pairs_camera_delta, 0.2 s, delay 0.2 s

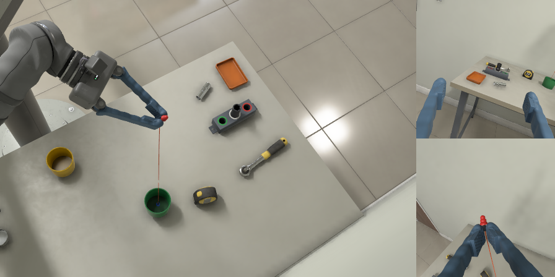R -98 -38 944, 80 49 33, -35 85 -40, 3. L -176 -533 1675, 69 71 -15, -69 57 -44, 124. Camera 1495, 10 -39 -92

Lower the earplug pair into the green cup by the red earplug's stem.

R: position x=-3 y=+23 z=+48 rotation rx=+0.9 ry=-2.3 rz=+1.1 grip=-3
